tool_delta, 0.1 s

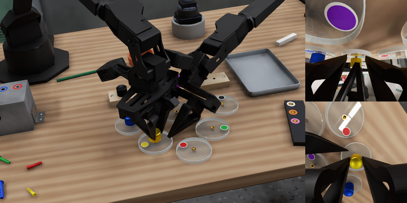R -40 504 613, 0 100 0, -56 0 -83, 24. L -21 515 634, -59 57 -57, 69 0 -72, 36. Camera 1258, -5 57 82, 100 9 0

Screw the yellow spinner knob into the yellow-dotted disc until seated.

R500500500500500500495
